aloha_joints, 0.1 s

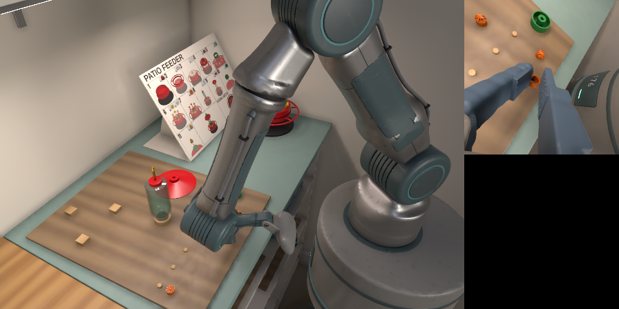R joints -50 30 129 -41 58 -34, 336 147 60, 15 -67 -72, -90 -39 18, 15. Torso joints 180. Base. Camera 64 645 694, 39 -69 -61, -88 -48 -1
[-0.865, 0.529, 2.247, -0.711, 1.014, -0.601, 0.16, 0.180, 0.000, 0.000, 0.000]

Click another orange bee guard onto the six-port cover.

[-0.617, 0.375, 2.317, -0.440, 0.813, -0.974, 0.14, 0.180, 0.000, 0.000, 0.000]
